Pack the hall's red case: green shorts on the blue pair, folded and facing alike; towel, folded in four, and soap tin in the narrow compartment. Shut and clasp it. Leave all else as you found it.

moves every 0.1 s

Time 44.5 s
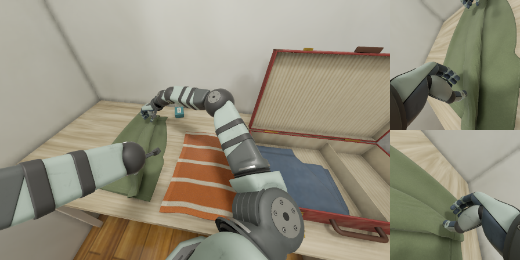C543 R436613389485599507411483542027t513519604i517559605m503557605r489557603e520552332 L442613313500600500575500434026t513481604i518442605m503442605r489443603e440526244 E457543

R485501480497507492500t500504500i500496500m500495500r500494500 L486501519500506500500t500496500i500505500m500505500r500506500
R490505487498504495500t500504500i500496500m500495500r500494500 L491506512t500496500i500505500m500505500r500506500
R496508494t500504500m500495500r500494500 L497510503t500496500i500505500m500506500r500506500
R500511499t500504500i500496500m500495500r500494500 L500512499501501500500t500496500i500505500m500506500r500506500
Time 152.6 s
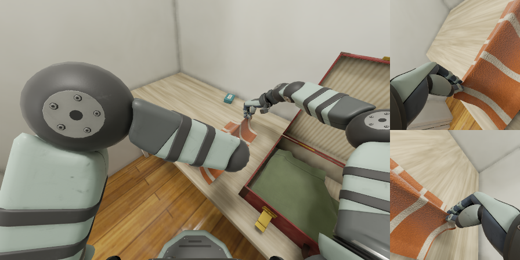C546 R569607376500600500442500581000t513531605i518542606m504542605r490538602e590543287 L508607317500600500548500413000t512468605i517456606m504456606r489462602e473520274 E500546

R500500500
L499499499
hold
hold
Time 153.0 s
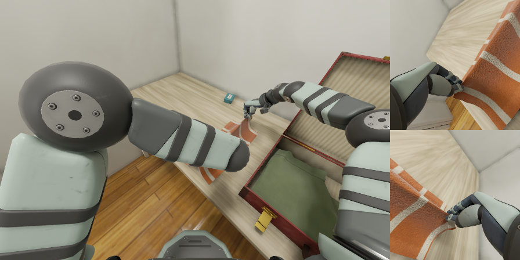C546 R569607376500600500442500581000t513531605i518542606m504542605r490538602e590543286 L508607317500600500548500413000t512468605i517456606m504456606r489462602e472519274 E500546

hold
R499498498 L498500498
hold
hold
hold
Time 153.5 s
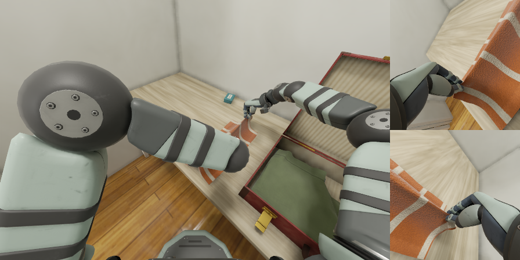C546 R569607375500600500442500581000t513531605i518542606m504542605r490538602e590543286 L507607317500600500548500413000t512468605i517456606m504456606r489462602e472519274 E500546

R499488500500499500500 L498488499
R498477501 L497477500
R496471501 L496471500500499500500
R496472501 L496471500
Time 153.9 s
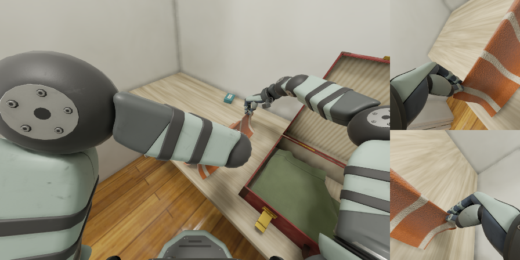C546 R568600376500600500441500581000t513531605i518542606m504542605r490538602e588540286 L507600317500600500549500413000t512468605i517456606m504456606r489462602e470516271 E500546

R497472502 L497472501
R498475503500499500500 L496475502
R495488504 L494487503e498493491
R493501505 L492500505e500497496
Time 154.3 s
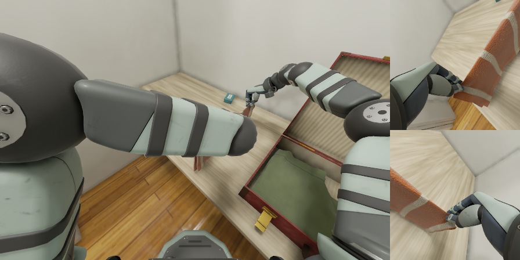C546 R568590377500600500440500580000t513531605i518542606m504542605r490538602e584538287 L506591318500600500549500413000t512468605i517456606m504456606r489462602e468512266 E500546

R492509507 L491509506e500501503
R492510508 L491511507
R490510508501500500500 L490511508
R489510509502500501500 L488512509
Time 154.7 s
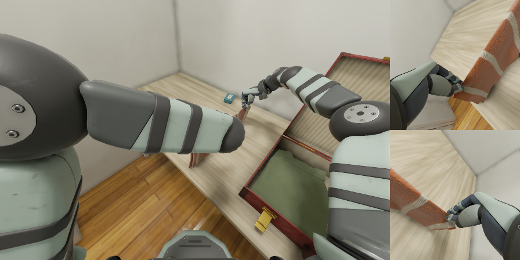C546 R564595381500600500440500580000t513531605i518542606m504542605r490538602e581541290 L502595322500600500549500413000t512468605i517456606m504456606r489462602e467513268 E500546

R489510509503500501500 L487512509
R489511509502500501500 L487513510
R489512510502500501500 L487514510
R489514510 L487516510
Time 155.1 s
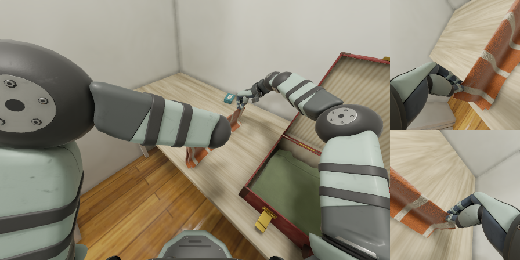C546 R559600386498600503440496580000t513531605i518543606m504542605r490538602e579546293 L498600327500600500549500413000t512468605i517456606m504456606r489462602e465515272 E500546

R489515509502500501500 L488516510
R489514509 L488516509
R490514509502501501500 L487516509
R490513509 L488515509
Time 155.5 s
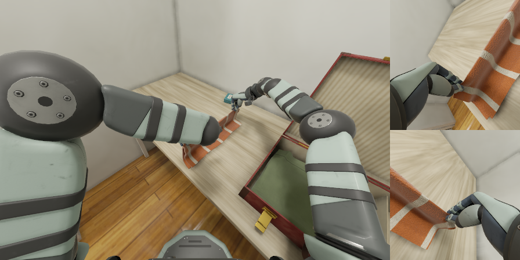C546 R555606390497600505441494580000t513531605i518543606m504542605r490538602e575552297 L494606331500600500549500413000t512468605i517456606m504456606r489462602e463518276 E500546

R493508505 L492510505
R497502501
L498501498
hold
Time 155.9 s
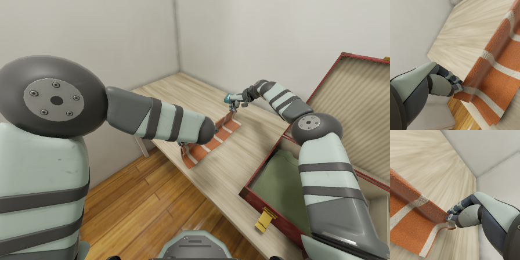C546 R553609392496600505441493580000t513531605i518543606m504542605r490538602e573555298 L492608333500600500549500413000t512468605i518456606m504456606r489462602e463519278 E500546

hold
hold
R501499497 L500500497 B501501500
R502499495 L501500495 B503502500
R504498494 L502500494 B505504500
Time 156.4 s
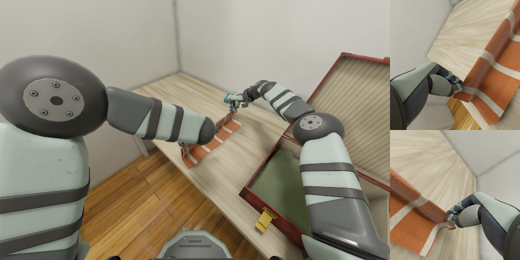C546 R554609392496600506441493580000t513531605i518543606m504542605r490538602e574554298 L492608332500600500549500413000t512468605i518456606m504456606r489462602e463519278 E500546

R505498492 L504501493 B506505500
R506498491 L505501491 B508507500
R507498488 L506500488 B510508500
R509498487 L508500487 B511509500
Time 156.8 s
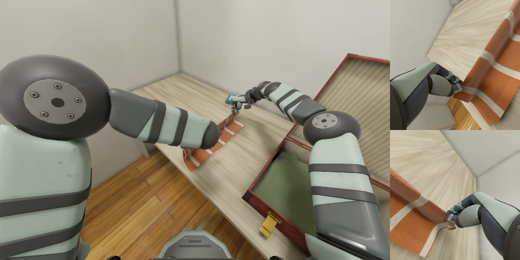C546 R556609389496600506441493580000t513531605i518543606m504542605r490538602e578551296 L494608330500600500549500413000t512468605i518456606m504456606r489462602e464519277 E500546

R509499487 L509500487 B511509500
R510498486 L509500487 B512510500
R510498486e517500491 L509499487 B513510500
R510498486e516500492 L509500487 B513510500
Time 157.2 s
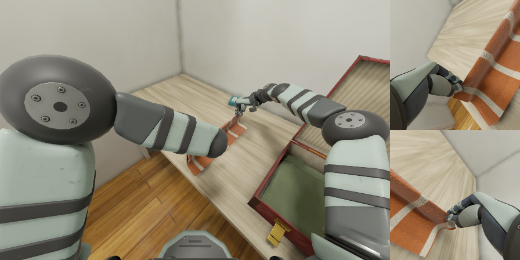C546 R560609384496600506441493581000t513531605i518543606m504542605r490538602e585548291 L499608324500600500549500413000t512468605i518456606m504456606r489462602e467518275 E500546

R509500487500499500500e514498491 L509500487 B512510501
R509498487 L508499488 B511510501
R508498487 L507499488 B510509500
R507498489 L506499490 B509507500
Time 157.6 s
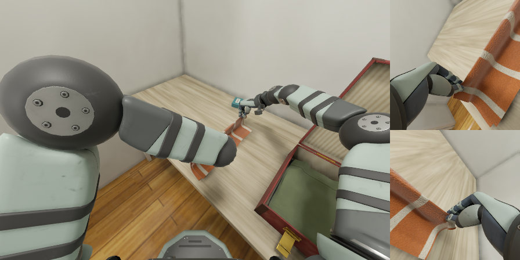C546 R564609379496600506441493580000t513531605i518543606m504542605r490538602e590546288 L502608320500600500549500413000t512468605i517456606m504456606r489462602e470518273 E500546

R506498491 L505500492 B508506500
R505499493 L504499494 B506504500
R503499495 L502499495 B504503500
L501499496
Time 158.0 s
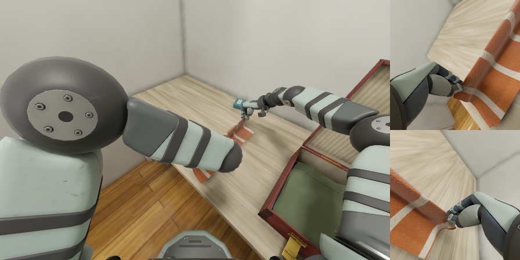C546 R566609376496600505441493580000t513531605i518543606m504542605r490538602e593546285 L505608317500600500549500413000t512468605i517456606m504456606r489462602e472518272 E500546

hold
hold
hold
hold
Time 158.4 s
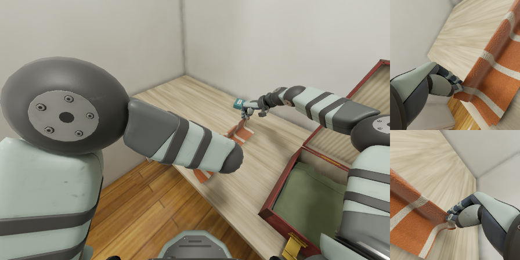C546 R566609376496600505441493580000t513531605i518543606m504542605r490538602e593546285 L505608317500600500549500413000t512468605i517456606m504456606r489462602e472518272 E500546

R494504504499500499500 L494505504
R490509508498500499500 L489510508
R487513511497500498500 L486513511
R487513512498501498500 L486513511
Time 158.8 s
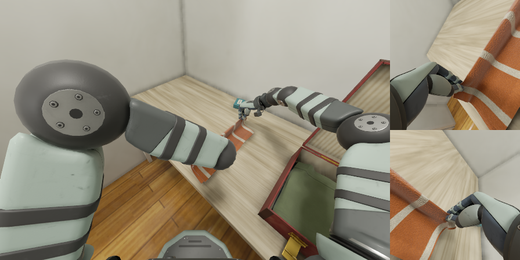C546 R564611378497600503441496580000t513531605i518543606m504542605r490538602e589548289 L502611319500600500549500413000t512468605i517456606m504456606r489462602e471520275 E500546

R487512511498501498500 L487513510
R488512511498500498500 L487513510
R489511510498500498500 L488512510
R490511510498500498500 L488511509
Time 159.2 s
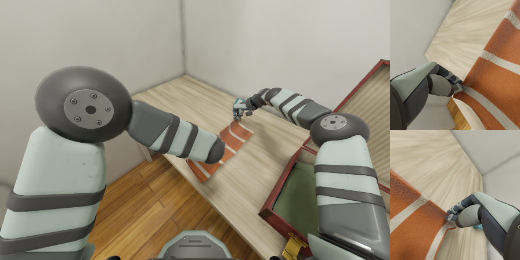C546 R559617384500600499441501581000t513531605i518542606m504542605r490538602e580553295 L497618325500600500549500413000t512468605i517456606m504456606r489462602e469523279 E500546

R491510510497500498500 L489510509
R490510509497500498500 L489510508
R490510509498501498500 L489510509
R491510508498501498500 L489509508
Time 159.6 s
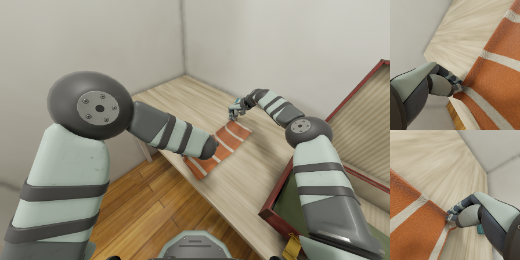C546 R554622388503600495441505581000t513531605i518542606m504542605r490538602e571560300 L493622329500600500549500413000t512468605i518456606m504456606r489462602e467525282 E500546

R495506505 L493506504
L496502501
hold
hold
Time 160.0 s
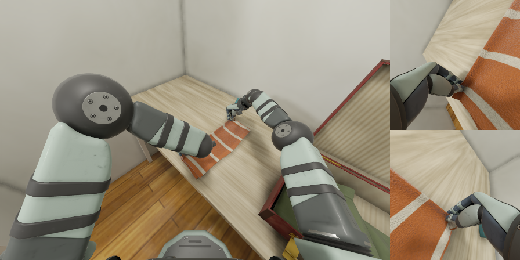C546 R553624390504600494441507581000t513531605i518542606m504542605r490538602e566565301 L491624331500600500549500413000t512468605i518456606m504456606r489462602e467526283 E500546

hold
R499499499t505539477m500488493 L498499499t506461475
R498498499501499500500t503529485i498485492m500495496r499506501 L498499500500501500500t504471485i499515493m500506496r499494501
R498498499t501506497i499503499m499508499r499512501 L497499500t501495497i500497499m499493499r499488501
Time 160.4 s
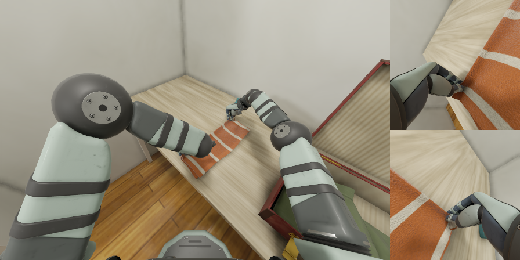C546 R553624390504600494441507581000t513531605i518542606m504542605r490538602e566565302 L491624331500600500549500413000t512468605i517456606m504456606r489462602e466526283 E500546

R499498499501500500500t500489500i500516501m499517501r499519501 L497499500t500513499i500485500m500488499r499479500
R499498499501500500500t500485500i499518499m499515500r500518500 L497498500t501517500i501483500m500486500r500485500
R499498499t499483500i499517498m500515500r501512499 L497498501t500519500i501485498m500487500r501492499
R498499499501500501500t500491500i500508499m500506500r501506499 L498498501t500509500i500493499m500493500r501494500
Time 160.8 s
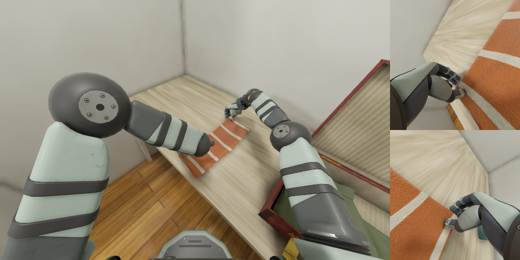C546 R552623391503600496441505580027t513520604i517560605m503558605r489559603e565565302 L490623331500600500548500412028t513481604i518440606m503442605r489443602e465526283 E500546

R497499499t500498500i500501500 L498499501t500502500i500499499
R497499499501500500500 L498499501
R497497499501500500500 L497497501t500498500
R497487499503500502500 L497488501
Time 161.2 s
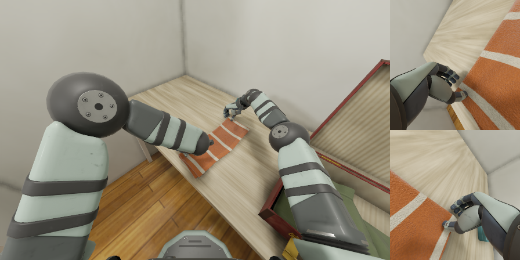C546 R551623392503600497441504581031t513517604i517561605m503561605r490561602e565566302 L490623332500600500548500412032t513483604i518439605m503439605r489439603e465526283 E500546

R497476498505500504500 L497478501t500499500
R498470497506500504500 L498471500
R498472497506500504500 L498473500
R498482498 L499483500
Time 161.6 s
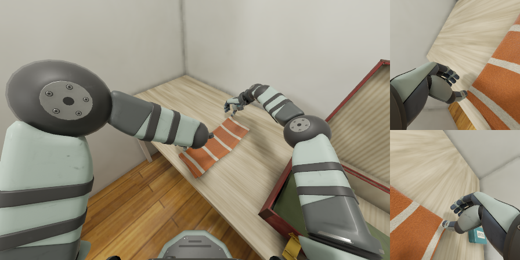C546 R551613392497600504441495581031t513518604i517561605m503561605r490561602e571557299 L489613333500600500548500412031t513482604i518439605m503439605r489439603e462520279 E500546

R498493499 L499494500
R499500499500500500500
hold
hold
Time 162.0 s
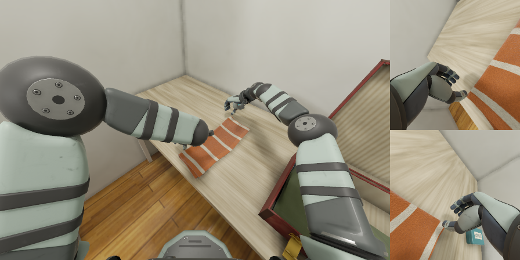C546 R551612392496600505441494580031t513518604i517561605m503561605r490561602e572556298 L489612333500600500548500412031t513482604i518439605m503439605r489439603e461520278 E500546

R499498498
hold
R499498493500504500500t500497500i500504500m500503500r500504500 L496497500500501500500
R500496483499510499500t500495500i500505500m500505500r500505500 L489492501500502500500
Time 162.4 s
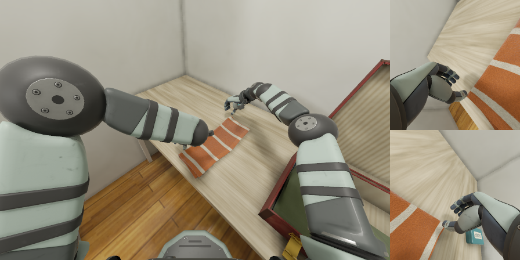C546 R551612391496600505443494582031t513517604i517561605m503561605r490561602e573555298 L488611333500600500548500412031t513482604i518439605m503439605r489439603e461519278 E500546

R500492474498515499500m500504500r500505500 L484488502500503500500
R499491470497517499500e520477484 L483487502500504500500
R499492471497518499500t500499500e516482486 L482488503500504500500
R500494472497518498500 L482488504500504500500
